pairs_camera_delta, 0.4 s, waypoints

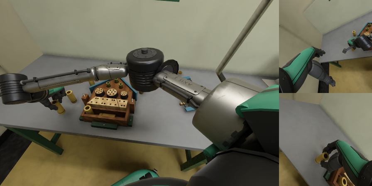R -361 49 485, -7 68 73, -24 -73 65, 23, tips 15 29 124, 24 68 125, 6 65 125, -10 43 56, -22 42 51. L -469 -8 125, -4 67 74, 31 71 -62, 96, tips 15 12 123, 21 -106 124, 4 -106 125, -13 -107 122, -28 -104 102. Base. Head -28 43. Camera 505, 4 -67 -74

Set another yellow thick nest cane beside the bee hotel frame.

R: position x=-1 y=+14 z=+15 rotation rx=+0.2 ry=-0.2 rz=+0.2 grip=-15 thumb thumb_x=+1 thumb_y=+7 thumb_z=-1 index index_x=-1 index_y=-5 index_z=-1 middle middle_x=+0 middle_y=-2 middle_z=-1 ring ring_x=+0 ring_y=+0 ring_z=+0 little little_x=+0 little_y=+0 little_z=+0 | L: position x=+0 y=+0 z=+0 | base forward=+0 left=+0 turn_left=+0.0
